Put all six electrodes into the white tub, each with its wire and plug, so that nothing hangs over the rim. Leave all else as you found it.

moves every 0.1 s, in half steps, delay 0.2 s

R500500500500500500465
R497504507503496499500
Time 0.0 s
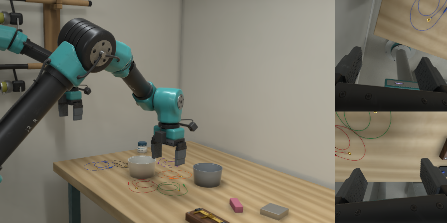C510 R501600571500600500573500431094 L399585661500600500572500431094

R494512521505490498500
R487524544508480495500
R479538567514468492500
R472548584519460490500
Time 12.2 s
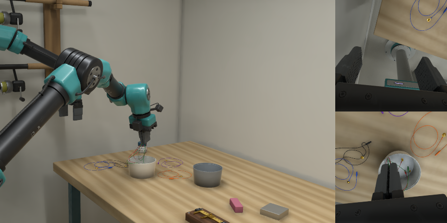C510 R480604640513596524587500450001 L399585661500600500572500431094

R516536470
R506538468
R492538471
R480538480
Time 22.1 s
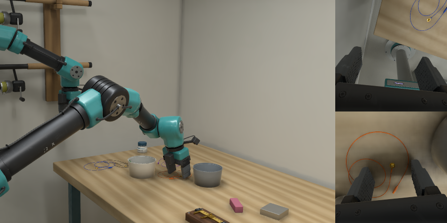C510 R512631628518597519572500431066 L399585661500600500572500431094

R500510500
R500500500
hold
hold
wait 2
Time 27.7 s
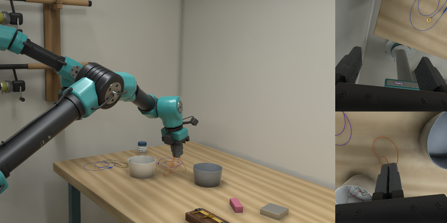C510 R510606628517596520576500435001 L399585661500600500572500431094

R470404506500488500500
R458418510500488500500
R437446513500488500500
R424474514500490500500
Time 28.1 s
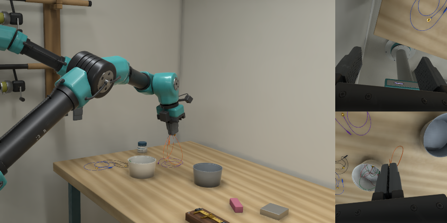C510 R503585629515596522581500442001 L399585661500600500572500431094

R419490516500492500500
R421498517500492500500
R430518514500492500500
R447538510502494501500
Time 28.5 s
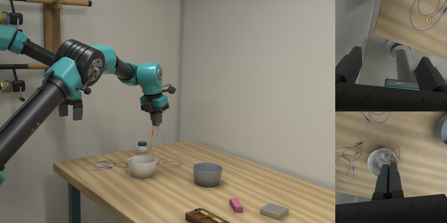C510 R485582633514596523585500448001 L399585661500600500572500431094

R470554506
R489564502500500500500
R500570500
R500570500
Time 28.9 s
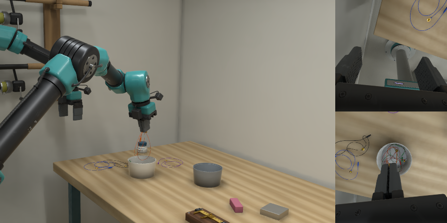C510 R478593634514596524587500450001 L399585661500600500572500431094

R500570500
R500568500
R501568498
R500566500
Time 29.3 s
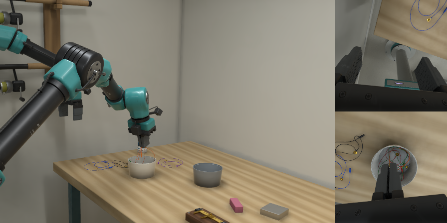C510 R478608634514596524587500450001 L399585661500600500572500431094

R500558500
R500552500
R500536500
R500524500500500500511
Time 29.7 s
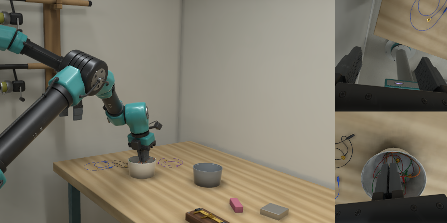C510 R478621634514596524587500450001 L399585661500600500572500431094

R500510500
hold
hold
hold
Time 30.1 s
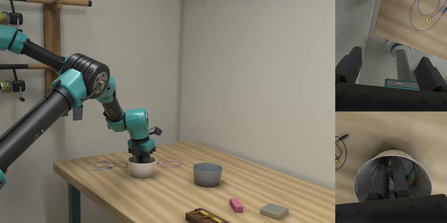C510 R478625634514596524587500450012 L399585661500600500572500431094

hold
hold
hold
hold
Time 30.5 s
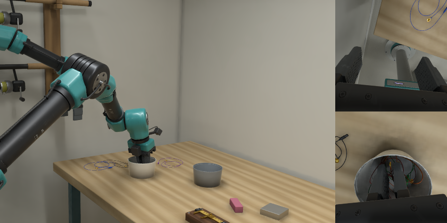C510 R478624634514596524587500450012 L399585661500600500572500431094

R500486500
R500466500
R501438503
R506424513503502497540
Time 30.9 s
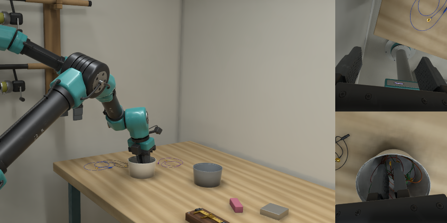C510 R478621634514596524587500450012 L399585661500600500572500431094

R520444544510508491540
R533478577518512487540
R540510592520514486540
R545522596523516483540
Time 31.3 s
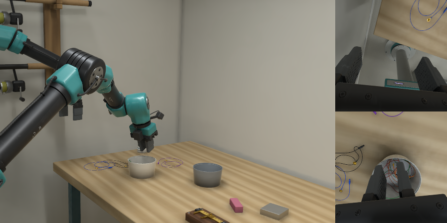C510 R482610643520593530584499446030 L399585661500600500572500431094

R542528597523518483500
R543530595523518483500
R538538587521514484500
R534546573518512486500
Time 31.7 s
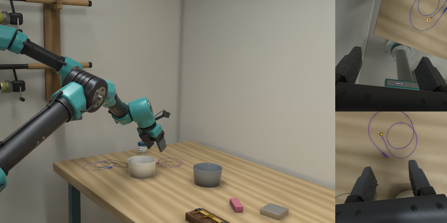C510 R491614664535584541576499435066 L399585661500600500572500431094

R525550548
R516548525506502496500
R508536512
R504524506
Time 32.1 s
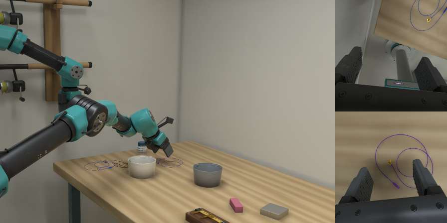C510 R497624675543578545572500431070 L399585661500600500572500431094

hold
hold
R500500500
hold
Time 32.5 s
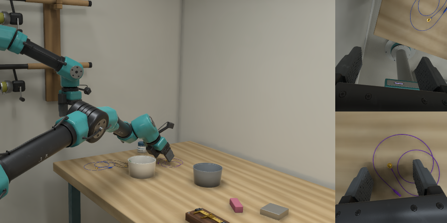C510 R497627676543578546572500431070 L399585661500600500572500431094

hold
R501504503
R501508503
R502510501
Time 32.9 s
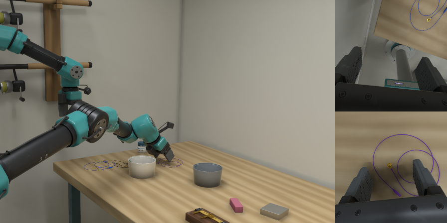C510 R498628676543578546572500431070 L399585661500600500572500431094

R502508501
R500510500
R500510500
R500510500
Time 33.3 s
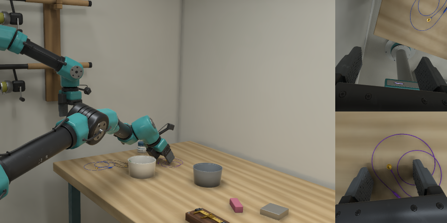C510 R498630676543578546572500431070 L399585661500600500572500431094

R500500500
hold
hold
hold
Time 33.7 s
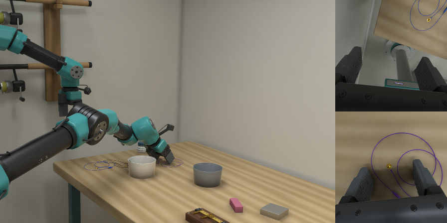C510 R498630676543578546572500431070 L399585661500600500572500431094

hold
hold
R500502500
R500502500500500500460
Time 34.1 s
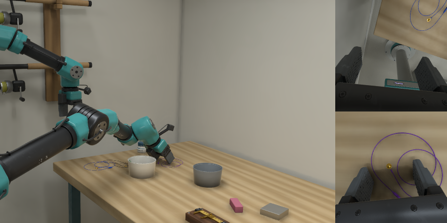C510 R498630676543578546572500431070 L399585661500600500572500431094

R500502500500502500460
R499502502500500500460
R499502502500500500460
R503502499500500500460
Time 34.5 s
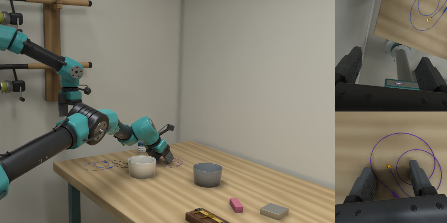C510 R498630676544578546572500431051 L399585661500600500572500431094

R500502500500500500465
hold
hold
hold
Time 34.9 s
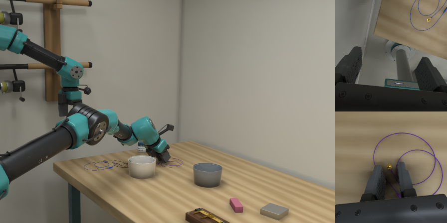C510 R498630676544578545572500431015 L399585661500600500572500431094

R502502501
hold
hold
hold
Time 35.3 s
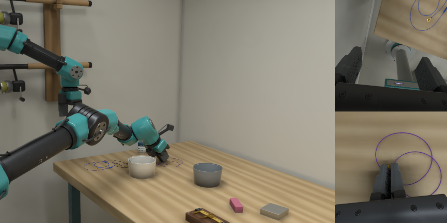C510 R498630676544578545572500431005 L399585661500600500572500431094

hold
R500502500500500500497
hold
hold
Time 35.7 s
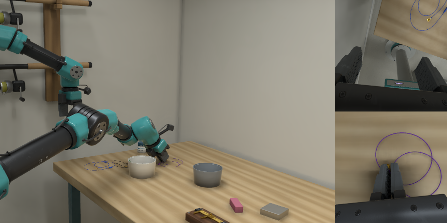C510 R498630676544578545572500431005 L399585661500600500572500431094

hold
hold
hold
R500496500
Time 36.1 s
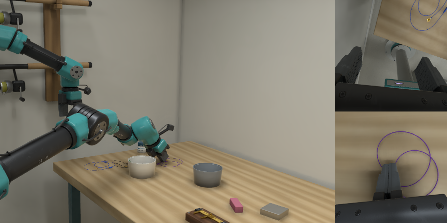C510 R498630676544578545572500431000 L399585661500600500572500431094

R498482499
R497462497
R495442496
R494442493
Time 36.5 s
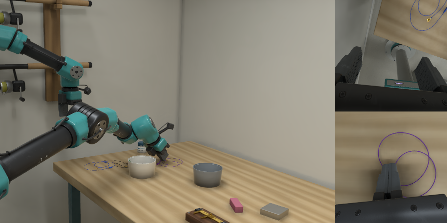C510 R497626676544578545572500431000 L399585661500600500572500431094

R495460496
R499478497
hold
hold
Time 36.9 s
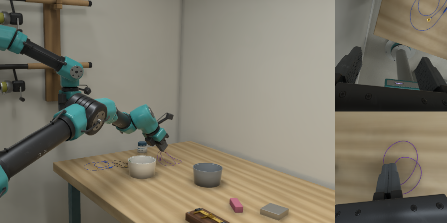C510 R497617675544578545572500431000 L399585661500600500572500431094

hold
hold
hold
hold
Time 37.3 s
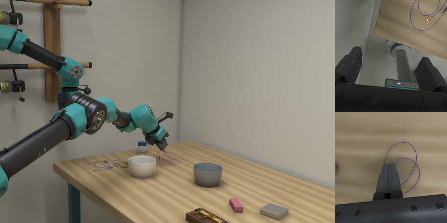C510 R496617675544578545572500431000 L399585661500600500572500431094

hold
hold
hold
hold
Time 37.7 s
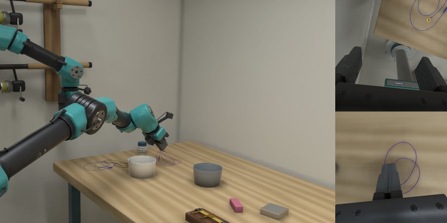C510 R496617675544578545572500431000 L399585661500600500572500431094

hold
hold
hold
hold
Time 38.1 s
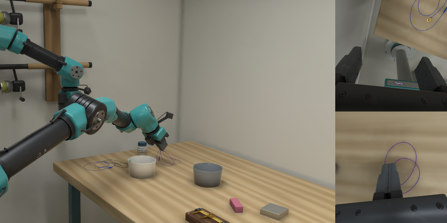C510 R496617675544578545572500431000 L399585661500600500572500431094

hold
hold
hold
R499484497
